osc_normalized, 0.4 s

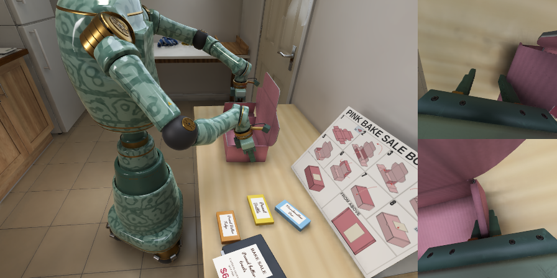R 510 -215 21, 35 -3 -94, -7 -100 1, 9. L 509 105 77, 0 0 -100, -8 -100 0, 52. Base. Camera 257 -899 603, 9 82 -57, 100 -10 1

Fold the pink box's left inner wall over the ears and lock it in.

[0.000, 0.000, 0.000, 0.000, 0.000, 0.000, 0.92, -0.001, -0.143, 0.091, -0.018, -0.124, -0.003, 0.05, 0.000, -0.001, -0.001]
